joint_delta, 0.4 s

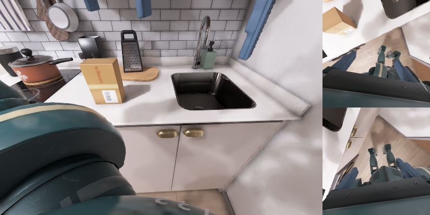R joints 152 8 -99 83 -29 99 -106, 287 27 289, 0 0 -100, 0 -100 0, 110. L joints 20 140 34 104 -30 111 -137, 222 275 335, 15 8 -99, 13 -99 -6, 110. Torso joints 348. Camera 93 58 325, 58 53 -63, 67 -74 0

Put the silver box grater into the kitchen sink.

R500499500496500503499500 L538436411560292415526500 T499
